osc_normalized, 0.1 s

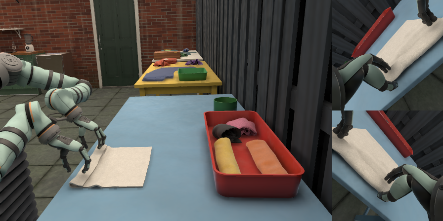R 451 -78 40, 4 0 -100, 100 -1 4, 36, tips 13 15 104, 18 64 105, 4 63 105. L 447 91 38, 4 0 -100, -100 1 -4, 36, tips 12 -15 104, 18 -63 106, 4 -64 105. Base. Camera 764 -780 425, -5 96 -29, 100 4 -4

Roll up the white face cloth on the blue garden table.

[-0.003, 0.000, -0.010, 0.000, 0.000, 0.000, 0.11, 0.000, 0.000, 0.000, 0.000, 0.000, 0.000, 0.000, 0.000, 0.000, 0.006, 0.001, -0.010, 0.000, 0.000, 0.000, 0.11, 0.000, 0.000, 0.000, 0.000, 0.000, 0.000, 0.000, 0.000, 0.000, 0.000, 0.000, 0.000]
